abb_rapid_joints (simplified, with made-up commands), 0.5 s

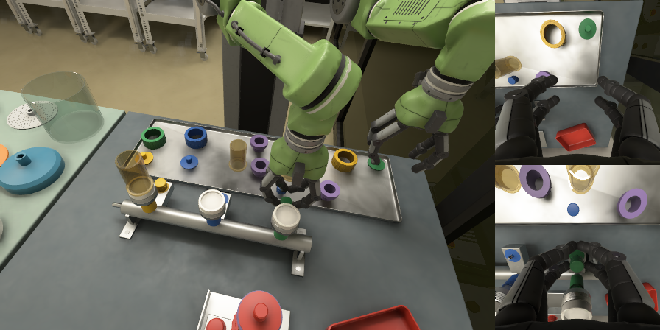R joints -37 40 16 37 143 113 89, 539 148 87, 0 0 -100, -1 100 0, 0, tips 19 -7 146, 18 6 146, -18 17 146, -18 -20 146. L joints 22 -23 74 59 125 141 10, 443 345 145, 0 0 -100, 6 100 0, 60, tips 19 38 147, 18 -38 147, -18 -38 147, -18 38 147. Torso joints 832. Base. Camera 846 106 518, -64 -9 -76, -18 98 4
T_ROB_R: MoveAbsJ [-37.0,39.7,15.7,37.1,142.9,113.1,89.2], v10, fine, tool0;
T_ROB_R: g_MoveTo 0.0;
T_ROB_R: Set_thumb [18.5,-7.0,145.7];
T_ROB_R: Set_index [18.4,6.4,145.7];
T_ROB_R: Set_middle [-18.4,17.5,146.4];
T_ROB_R: Set_ring [-18.4,-19.5,146.3];
T_ROB_L: MoveAbsJ [22.1,-23.0,74.5,58.6,125.0,141.4,9.7], v10, fine, tool0;
T_ROB_L: g_MoveTo 59.9;
T_ROB_L: Set_thumb [18.8,37.7,146.9];
T_ROB_L: Set_index [18.4,-38.2,146.7];
T_ROB_L: Set_middle [-18.4,-37.7,146.7];
T_ROB_L: Set_ring [-18.4,37.7,146.7];
Set_torso [832.2];
Set_base [0.0,0.0,0.0];

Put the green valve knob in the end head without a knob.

T_ROB_R: MoveAbsJ [-36.9,39.1,16.1,37.6,142.7,113.4,88.9], v10, fine, tool0;
T_ROB_R: Set_thumb [18.5,-5.5,145.1];
T_ROB_R: Set_index [18.4,3.6,144.1];
T_ROB_R: Set_middle [-18.4,12.6,144.4];
T_ROB_R: Set_ring [-18.4,-14.7,145.1];
T_ROB_L: MoveAbsJ [22.1,-23.1,74.5,58.7,125.0,141.4,9.7], v10, fine, tool0;
T_ROB_L: Set_thumb [18.8,37.8,146.9];
T_ROB_L: Set_index [18.4,-37.6,146.4];
T_ROB_L: Set_middle [-18.4,-37.8,146.6];
T_ROB_L: Set_ring [-18.4,37.0,146.4];
